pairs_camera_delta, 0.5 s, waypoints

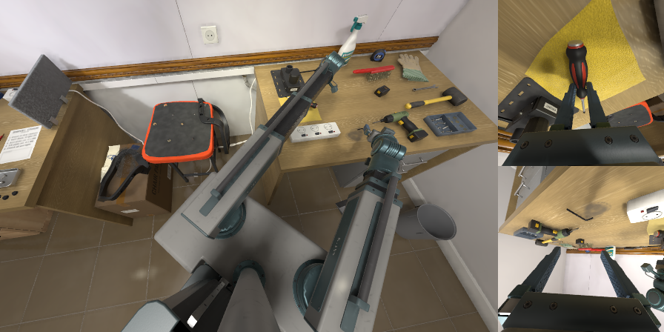R 530 -142 704, 46 -41 78, -84 -48 25, 80. L 294 -354 930, -26 33 91, -44 80 -41, 20. Camera 1473, 0 -45 -89

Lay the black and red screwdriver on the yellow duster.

R: position x=+0 y=+4 z=+6 rotation rx=+0.7 ry=+0.4 rz=-0.2 | L: position x=+0 y=+4 z=+8 rotation rx=+0.2 ry=-0.5 rz=+0.3 grip=-20
